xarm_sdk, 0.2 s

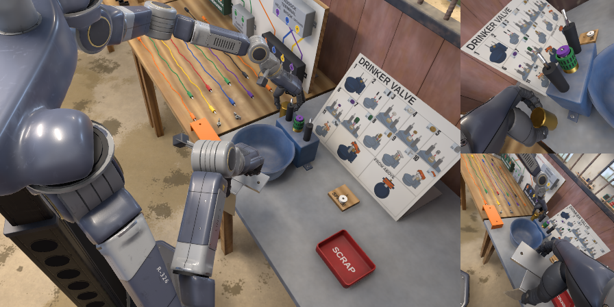R 365 -65 233, 0 0 -100, 71 71 0, 83, tips 15 -2 125, 23 96 126, 6 96 126, -10 43 56, -22 42 51. L 629 283 81, 0 0 -100, -92 39 0, 34, tips 16 -20 124, 24 -69 125, 6 -70 125, -10 -43 56, -22 -41 51. Base. Camera 225 -578 978, 15 61 -78, 97 -24 -1
right.set_servo_cartesian([364.9, -64.7, 233.0, 180.0, -0.2, 134.9])
right.set_gripper_position(733)
right.move_thumb(15.1, -2.0, 124.9)
right.move_index(23.4, 95.7, 125.7)
right.move_middle(5.6, 95.8, 125.8)
right.move_ring(-9.8, 43.4, 55.7)
right.move_little(-22.0, 41.9, 51.1)
left.set_servo_cartesian([629.1, 282.8, 81.0, 180.0, 0.1, -113.2])
left.set_gripper_position(304)
left.move_thumb(15.7, -20.3, 124.3)
left.move_index(24.0, -69.4, 125.0)
left.move_middle(6.5, -69.7, 125.3)
left.move_ring(-10.0, -43.3, 55.6)
left.move_little(-21.9, -41.5, 50.8)
base.move(0.0, 0.0, 0.0)

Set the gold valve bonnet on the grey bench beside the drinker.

right.set_servo_cartesian([364.5, -64.8, 233.5, 179.9, -0.2, 134.9])
right.set_gripper_position(603)
right.move_thumb(17.0, 35.2, 123.0)
right.move_index(22.4, 75.1, 126.6)
right.move_middle(5.8, 77.2, 124.2)
right.move_ring(-9.9, 43.6, 55.4)
right.move_little(-21.3, 41.1, 51.0)
left.set_servo_cartesian([629.1, 282.3, 64.5, 180.1, 0.2, -113.1])
left.set_gripper_position(170)
left.move_thumb(17.4, -40.4, 119.7)
left.move_index(22.6, -60.3, 122.9)
left.move_middle(6.2, -59.4, 121.8)
left.move_ring(-10.2, -43.6, 55.3)
left.move_little(-21.4, -41.5, 50.8)
base.move(-0.2, 0.0, 0.0)
